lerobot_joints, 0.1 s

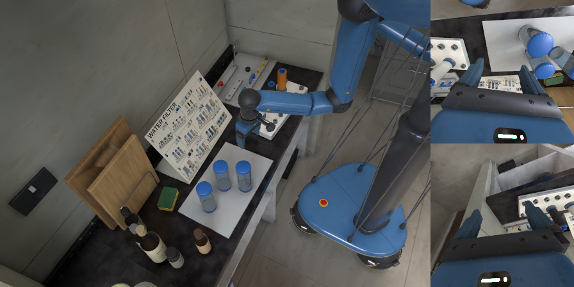R joints -26 -17 127 0 -92 0, 355 -82 992, 27 13 -95, -43 90 0, 94. L joints 72 -6 117 5 -109 -51, 196 515 990, 9 2 -100, -33 94 -1, 78. Torso joints 829. Base. Camera -513 856 1988, 59 -17 -79, -44 -89 -13
{"right_j1.pos": -25.9, "right_j2.pos": -17.4, "right_j3.pos": 126.6, "right_j4.pos": 0.0, "right_j5.pos": -91.8, "right_j6.pos": 0.1, "right_grip.pos": 100, "left_j1.pos": 72.0, "left_j2.pos": -5.7, "left_j3.pos": 117.5, "left_j4.pos": 4.8, "left_j5.pos": -108.8, "left_j6.pos": -51.0, "left_grip.pos": 83, "t1.pos": 829.2, "forward.pos": 0.0, "left.pos": 0.0, "turn_left.pos": 0.0}

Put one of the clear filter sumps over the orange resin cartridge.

{"right_j1.pos": -25.9, "right_j2.pos": -17.4, "right_j3.pos": 126.6, "right_j4.pos": -0.1, "right_j5.pos": -91.8, "right_j6.pos": 0.1, "right_grip.pos": 100, "left_j1.pos": 77.7, "left_j2.pos": -1.7, "left_j3.pos": 111.4, "left_j4.pos": 2.1, "left_j5.pos": -108.4, "left_j6.pos": -55.7, "left_grip.pos": 83, "t1.pos": 829.2, "forward.pos": 0.0, "left.pos": 0.1, "turn_left.pos": 0.0}
